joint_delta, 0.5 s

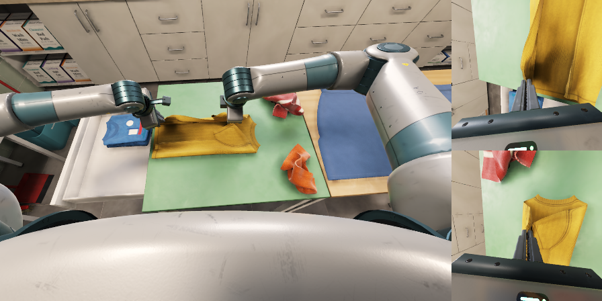R joints 77 22 -96 119 -129 89 9, 556 -23 920, 40 2 -92, -92 0 -40, 4. L joints 66 54 -89 123 -135 77 2, 567 274 869, 39 3 -92, -88 -28 -38, 3. Torso joints 764. Base. Head 0 63. Camera 119 1 1468, 45 0 -89, 0 -100 0

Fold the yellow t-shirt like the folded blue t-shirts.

R449490437583357554586502 L463514475549370498515497 B500500500
